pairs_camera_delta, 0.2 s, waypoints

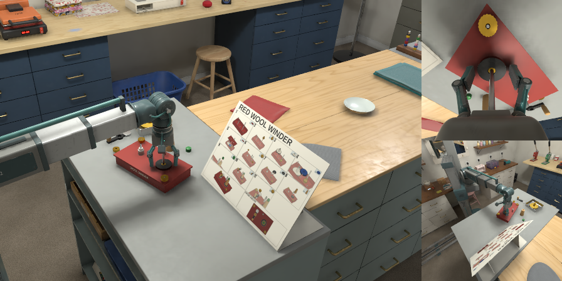R -164 77 1528, -3 83 56, -99 3 -10, 70. Base. Camera 986, 4 -83 -56

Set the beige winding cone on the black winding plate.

position x=+0 y=-11 z=-7 | base forward=+0 left=+0 turn_left=+0.0
